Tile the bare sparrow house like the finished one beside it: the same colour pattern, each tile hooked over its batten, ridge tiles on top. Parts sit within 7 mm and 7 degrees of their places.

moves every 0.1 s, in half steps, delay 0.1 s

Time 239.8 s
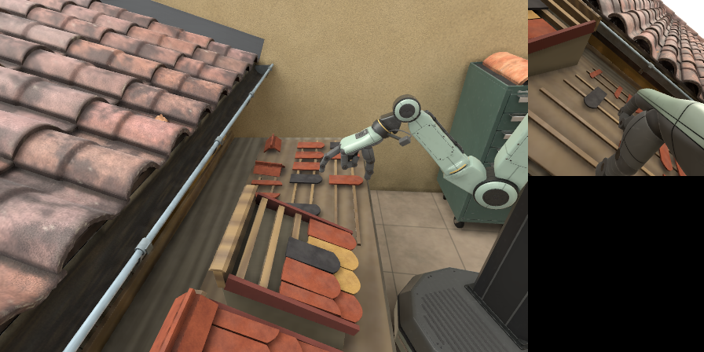C534 R560638456492600502401491515081t520499648i527550576m505649645r487545571e653636419

R527550588498500484500
R517554566500500490500
R511550540501500494500
R506530517501502496500
hold
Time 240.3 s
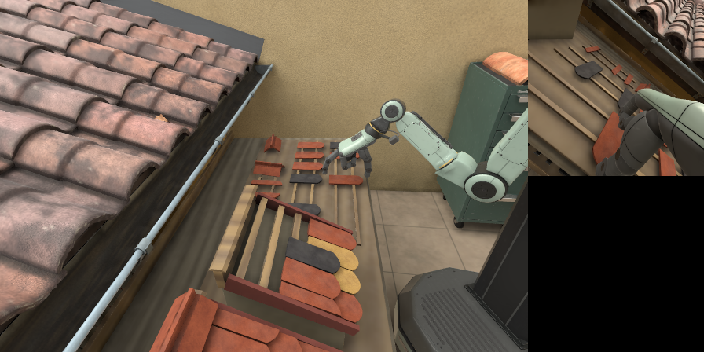C534 R566651473502600500401502514081t520499648i527550576m505649645r487545571e652635425

hold
hold
R500514500
R502526500500498502500
R502530500
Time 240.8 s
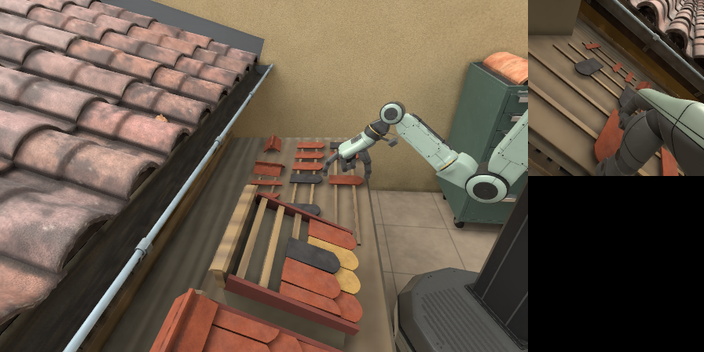C534 R566654473502600500401502515081t520499648i527550576m505649645r487545571e653636424

R502528500
R500518500
hold
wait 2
Rt499508500m500495502
hold
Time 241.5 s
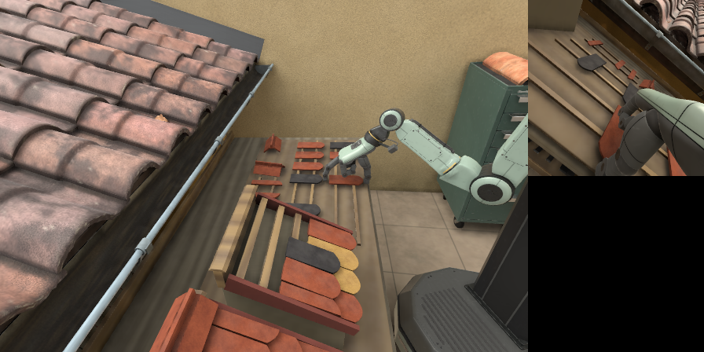C534 R566658473501600500401501514081t520499648i527550576m505649645r487545571e655636422

hold
Rt500508500m500495501
Rt500509500
Rt500509500
Rm501495502
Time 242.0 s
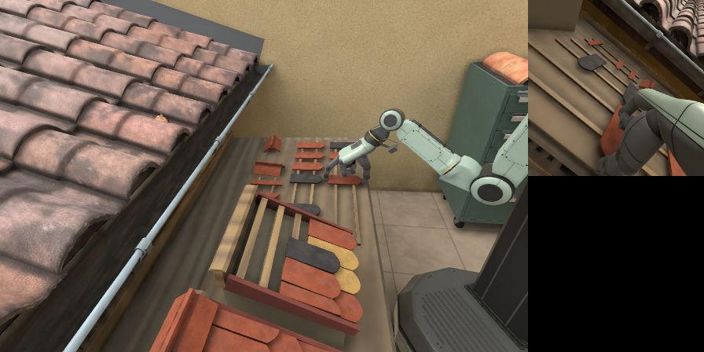C534 R566658473501600500401501514072t520507648i527550576m505646645r487545571e655636422

Rt499506500
Rt498505500
Rt498504500
hold
hold
R500492500
